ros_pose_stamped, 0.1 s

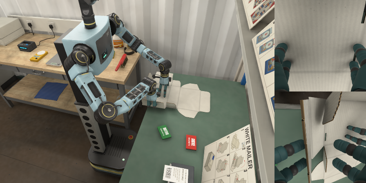R 403 -30 965, 8 36 -93, 0 93 36, 40, tips 18 -28 113, 19 28 112, -19 29 113, -19 -29 113. L 436 190 874, 0 0 -100, 6 100 0, 112, tips 19 66 131, 19 -66 131, -19 -66 131, -19 66 131. Base. Camera 563 -888 1846, -22 71 -67, 97 25 -6
right_pose: {position: {x: 0.4025, y: -0.0298, z: 0.9645}, orientation: {x: 0.007, y: 0.982, z: 0.182, w: 0.038}}
right_gripper: {position: 0.0402}
right_thumb: {thumb_x: 0.0185, thumb_y: -0.0284, thumb_z: 0.1126}
right_index: {index_x: 0.0186, index_y: 0.0280, index_z: 0.1122}
right_middle: {middle_x: -0.0186, middle_y: 0.0286, middle_z: 0.1128}
right_ring: {ring_x: -0.0186, ring_y: -0.0291, ring_z: 0.1132}
left_pose: {position: {x: 0.4361, y: 0.1901, z: 0.8742}, orientation: {x: 0.029, y: 1.000, z: -0.001, w: 0.001}}
left_gripper: {position: 0.1117}
left_thumb: {thumb_x: 0.0185, thumb_y: 0.0660, thumb_z: 0.1306}
left_index: {index_x: 0.0186, index_y: -0.0660, index_z: 0.1311}
left_middle: {middle_x: -0.0186, middle_y: -0.0658, middle_z: 0.1309}
left_ring: {ring_x: -0.0186, ring_y: 0.0663, ring_z: 0.1310}
base: {forward: 0.0000, left: 0.0000, turn_left: 0.000}

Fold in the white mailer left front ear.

right_pose: {position: {x: 0.4071, y: -0.0087, z: 1.0089}, orientation: {x: 0.003, y: 0.990, z: 0.102, w: 0.094}}
right_gripper: {position: 0.0564}
right_thumb: {thumb_x: 0.0185, thumb_y: -0.0364, thumb_z: 0.1186}
right_index: {index_x: 0.0186, index_y: 0.0370, index_z: 0.1192}
right_middle: {middle_x: -0.0186, middle_y: 0.0371, middle_z: 0.1193}
right_ring: {ring_x: -0.0186, ring_y: -0.0365, ring_z: 0.1196}
left_pose: {position: {x: 0.4351, y: 0.1905, z: 0.8642}, orientation: {x: 0.031, y: 1.000, z: -0.001, w: -0.001}}
left_gripper: {position: 0.1003}
left_thumb: {thumb_x: 0.0185, thumb_y: 0.0604, thumb_z: 0.1330}
left_index: {index_x: 0.0186, index_y: -0.0632, index_z: 0.1326}
left_middle: {middle_x: -0.0186, middle_y: -0.0624, middle_z: 0.1324}
left_ring: {ring_x: -0.0186, ring_y: 0.0610, ring_z: 0.1339}
